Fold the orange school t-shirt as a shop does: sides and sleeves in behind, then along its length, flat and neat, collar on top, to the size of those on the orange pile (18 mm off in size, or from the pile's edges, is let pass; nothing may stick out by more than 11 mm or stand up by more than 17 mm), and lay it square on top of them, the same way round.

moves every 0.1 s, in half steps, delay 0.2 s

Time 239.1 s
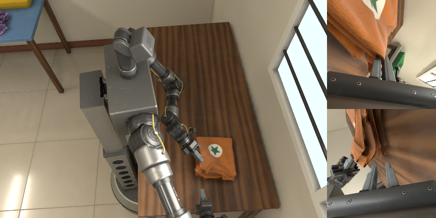C557 R531839344495544590497590456020e508743274 L534827378561558445543418462005e500802483

R502486528512508523500
R501488526513508520500
R502490523513508518500
R503490521510506517503
R500492515508504514500
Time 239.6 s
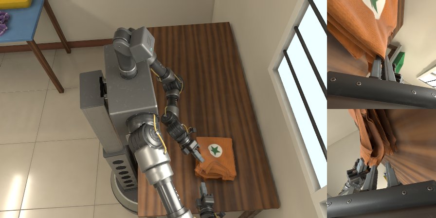C557 R531835351494531595474591469020e509748276 L534827378561558445543418462005e500802483

R499494513508504512500
hold
hold
R500498500
hold
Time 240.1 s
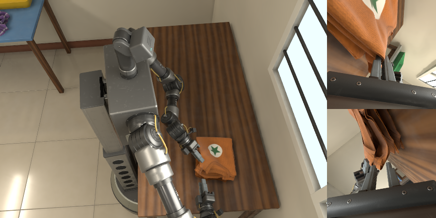C557 R531834355495524597464590475023e509751277 L534828378561558445543418462005e500802483

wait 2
L502500499495500494500
L504498500491500489500e513492505
L505498502486500484500
L507496501483500481500
L507496501481500478500
